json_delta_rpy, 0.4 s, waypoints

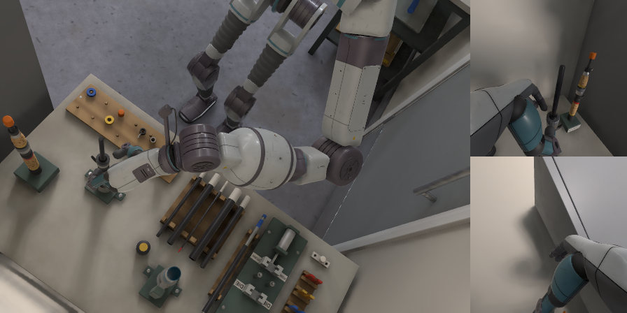R 586 -192 1483, 54 72 -43, 84 -48 25, 119, tips 21 -14 152, 30 130 154, 6 130 155. L 718 45 961, 3 -60 -80, -100 0 -3, 24, tips 25 -27 133, 25 -87 135, 9 -54 83. Camera 930 294 1957, -41 -4 -91, -62 74 25

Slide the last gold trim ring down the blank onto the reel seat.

{"right": {"position": {"x": -0.5, "y": -0.2, "z": 0.2}, "rotation": {"roll": 0.0, "pitch": 0.1, "yaw": -0.1}, "thumb": {"thumb_x": -0.1, "thumb_y": 0.0, "thumb_z": 0.0}}, "left": {"position": {"x": -47.2, "y": 20.8, "z": -30.0}, "rotation": {"roll": 3.0, "pitch": 0.1, "yaw": 7.9}, "grip": 0.18, "thumb": {"thumb_x": -0.8, "thumb_y": -1.1, "thumb_z": -0.1}, "index": {"index_x": 0.1, "index_y": -0.2, "index_z": -0.1}, "middle": {"middle_x": 0.0, "middle_y": 0.1, "middle_z": 9.3}}}
